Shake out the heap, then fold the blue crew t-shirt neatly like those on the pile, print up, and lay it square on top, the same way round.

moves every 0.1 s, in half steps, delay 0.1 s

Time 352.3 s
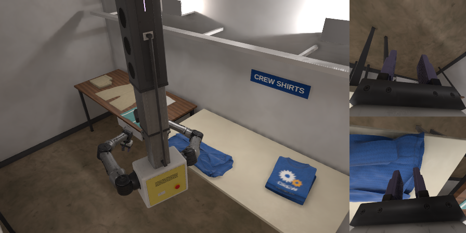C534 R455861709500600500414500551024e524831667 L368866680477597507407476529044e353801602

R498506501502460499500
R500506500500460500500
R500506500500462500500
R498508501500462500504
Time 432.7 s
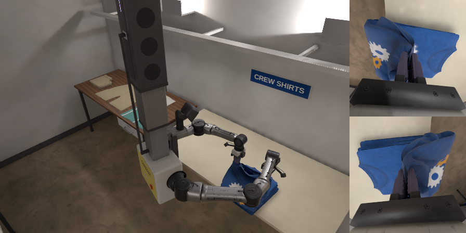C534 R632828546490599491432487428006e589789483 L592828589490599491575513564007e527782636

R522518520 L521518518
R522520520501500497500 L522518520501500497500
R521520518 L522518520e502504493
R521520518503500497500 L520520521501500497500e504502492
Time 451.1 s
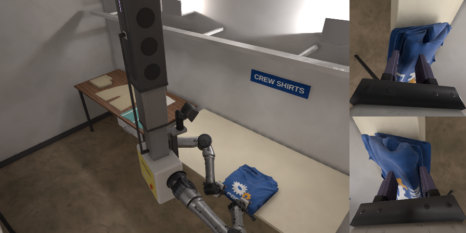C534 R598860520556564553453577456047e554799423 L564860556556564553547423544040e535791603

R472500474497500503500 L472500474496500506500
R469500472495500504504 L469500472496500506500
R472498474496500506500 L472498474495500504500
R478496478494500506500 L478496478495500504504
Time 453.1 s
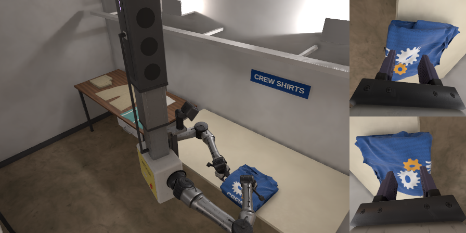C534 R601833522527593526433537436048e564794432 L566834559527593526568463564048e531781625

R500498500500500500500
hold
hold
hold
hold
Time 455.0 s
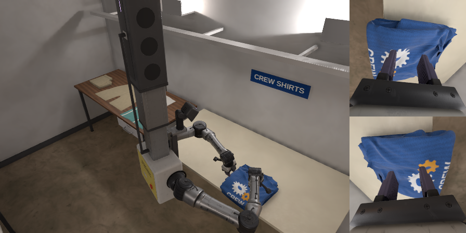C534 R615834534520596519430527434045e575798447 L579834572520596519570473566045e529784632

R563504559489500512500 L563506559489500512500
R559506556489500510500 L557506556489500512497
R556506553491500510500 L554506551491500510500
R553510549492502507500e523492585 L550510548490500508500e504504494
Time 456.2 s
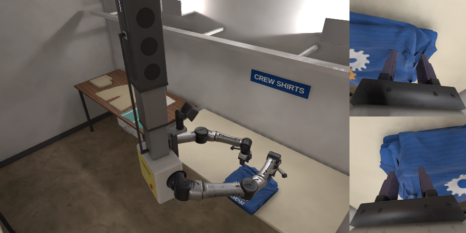C534 R645843563500600501427501431042e588798502 L609843600500600501573499569042e531792625

R506504504 L506506504498500501500
hold
hold
R500500500
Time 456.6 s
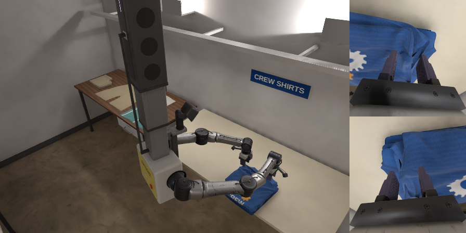C534 R646844564500600499428500431042e588798507 L610844601500600500573501569042e531793623

R501504502500504500497 L500504500502498499497
R501512502500510500500 L501510502502494499497
R501520502500518500500 L501520504500492500500
R503526501500526500500 L503526503500490500500
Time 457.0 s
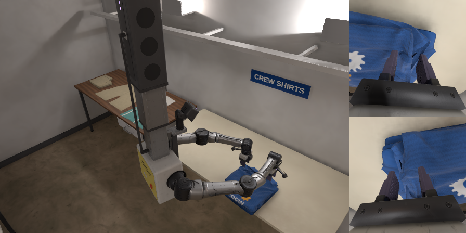C534 R647846564500600499424500435042e588798507 L610846601500600500571500570038e531794623

R503528501500530500500 L503528503500486500500
R503528501500532500500 L503528501500486500500
R500526500502526499500 L503528501500488500500
R500526500502516499500 L503526501
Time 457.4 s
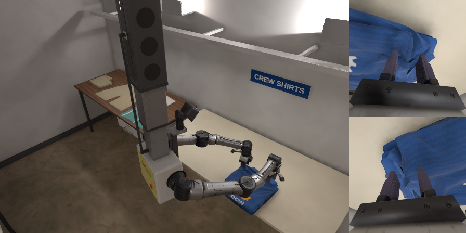C534 R647852564500600500412500453039e587801509 L610852601500600500564500577039e531797621

R500526500500506500500 L501524502500496500500
R501524502 L500524500
R501522502 L500522500
R499520498 L499520498
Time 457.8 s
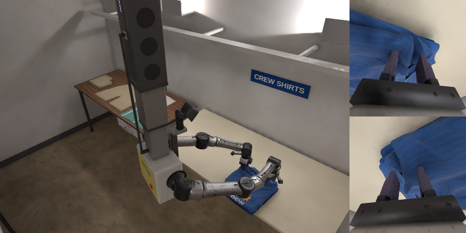C534 R647857564500600500410500457039e586804510 L611857602500600500562500578039e531800619

R499518498 L500516500
R500514500 L500512500
R498508501500502500490 L499508498500500500491
R495502498 L497504497
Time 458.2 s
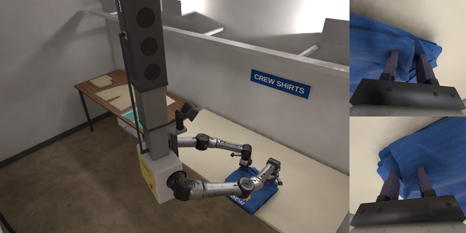C534 R647860564500600500410500457039e586806511 L610860602500600500562500578039e531801617

R494500494500500500490 L494500494500500500490
R492500494 L493500492
R490500497500500500490 L495500491
R490500497500500500490e503496484 L496500493500500500490
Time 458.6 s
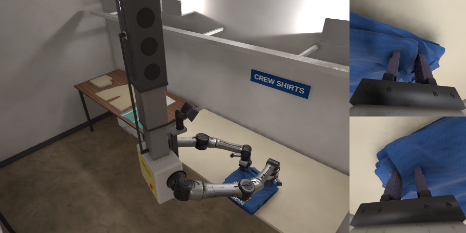C534 R645860563500600500410500457027e586807508 L609860600500600500562500578029e531802619

R492500496500500500490 L494500494500500500490
R492498496500500500491 L494500494500500500490
R493500498500500500492 L496500495500500500491
R497500499500500500495 L497500499500500500494
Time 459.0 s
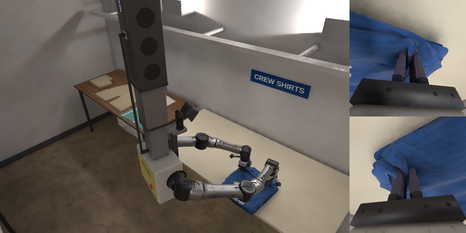C534 R644860563500600500410500457008e587806505 L608860599500600500562500578009e531802620

L500500500500500500495
L500500500
R500500500
hold
L500500500500500500490
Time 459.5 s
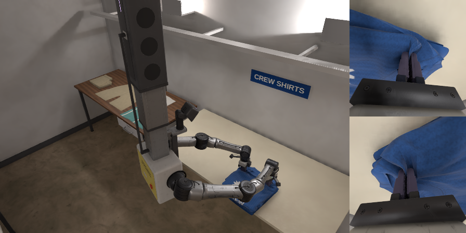C534 R644860563500600500410500457004e587806505 L608860599500600500562500578003e530802621

hold
hold
hold
R501496502 L501496502
R503490503 L503490503
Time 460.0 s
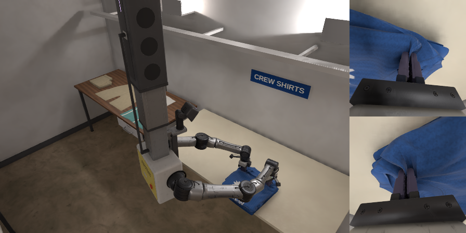C534 R643860563500600500410500457004e587806505 L608860599500600500562500578003e530802621

R506484504 L506484504e500482500
R506482506 L506482506
R506480506 L506480506
R504480507 L506480506
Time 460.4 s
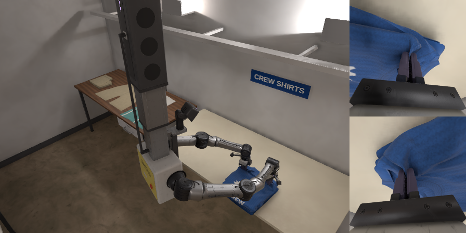C534 R645857564500600500410500457004e587805506 L609857600500600500562500578003e531800621

R506480506 L506480504
R506480506 L504480505
R506484504 L504484507
R503490503 L504488505
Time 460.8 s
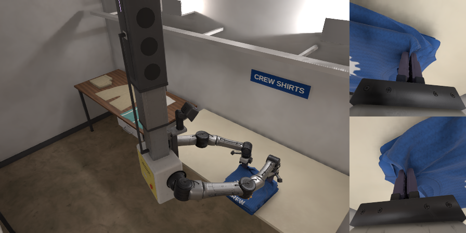C534 R646853565500600500410500457004e587803508 L610853601500600500562500578003e531798620

L503494501
R500498500
hold
hold
hold
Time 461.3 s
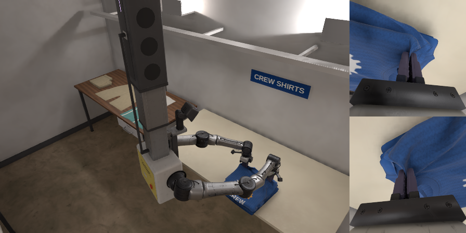C534 R646852565500600500410500457004e587802509 L611852601500600500562500578003e532797619

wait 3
R504500505502498499500 L504500505501502497500
R507500508503496497500 L507500508503502497500
R511498513504496494500 L509498514505502496500
R514498516504496494500 L512498515504502494500
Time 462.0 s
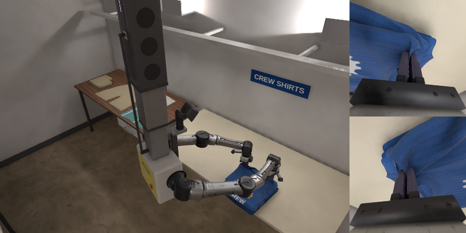C534 R647852566502600501410502456004e587802509 L612852602501600502563498578003e532797619

R517498518506494494500 L512500517506502494500
R517500518506494492500 L513500519506504494500
R516500516506494492500 L514500516506504494500
R517500518506494492500 L513500514506504494500
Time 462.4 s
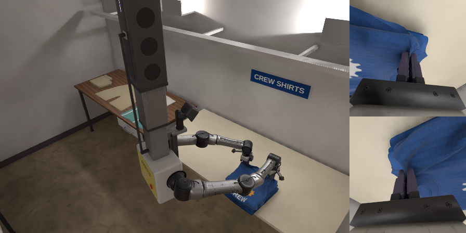C534 R650852570506600505412508452004e586801512 L614852606506600506564492576003e532796619

R517502518508496491500 L514502516508504493500
R517506518508496491500 L514506516508504493500
R516508516506496494500 L512508515506502494500
R513508514506498494500 L511510513504502494500
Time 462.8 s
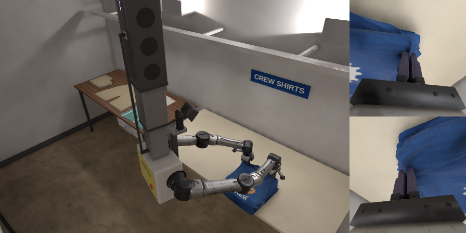C534 R654853573512599511415515450004e586802515 L617853609511599510566485574003e532796618

R510508511506498494500 L509508514505502496500
R507508508 L507506508503502497500
R505504502501498497500
hold
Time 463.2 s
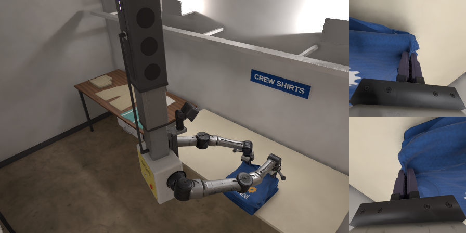C534 R655854575514598514416520449004e585803518 L619854611514598513566482573003e532797616

L501500502502500499500
hold
hold
hold
R500508500 L500506500
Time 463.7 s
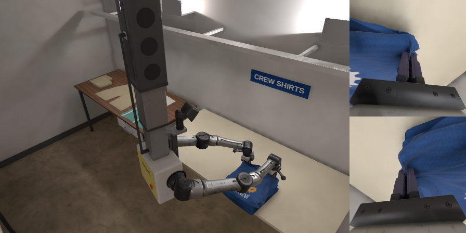C534 R656854575515598514416520449004e585803518 L619854611514598513566481573003e532798617

R500516500 L500514500
R497520499 L499520498
R497518499 L499520498
R499518498 L499520498
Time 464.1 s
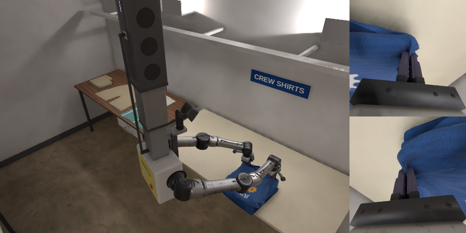C534 R655857575515598514416520449004e585804518 L619856611514598513566481573003e532799616

R500518500 L499518498
L498512501
R500504500
hold
